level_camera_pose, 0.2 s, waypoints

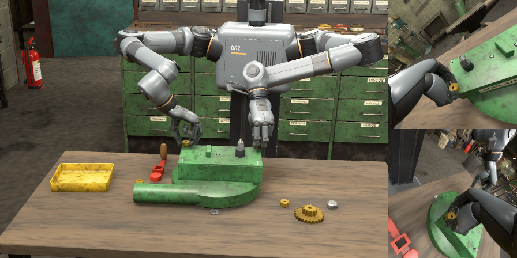R -26 627 1430, -1 100 -1, 97 1 24, 16, tips 18 31 123, 25 65 124, 6 62 124, -14 43 57. L 200 626 1416, 0 100 0, -17 0 98, 16, tips 15 -31 123, 25 -65 124, 6 -63 123, -14 -43 56. Base. Camera 763, 0 38 93, 100 0 0
R494657608499600499597501524016t500500500i500500500m500500500r500500500 L550656604500600500483500598016t500500500i500500500m500500500r500500500 B500500500

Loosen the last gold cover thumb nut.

R494657608500600500597500524001t502526490i499487496m500489496 L550656604500600500483500598002t506475490i499514495m500511495
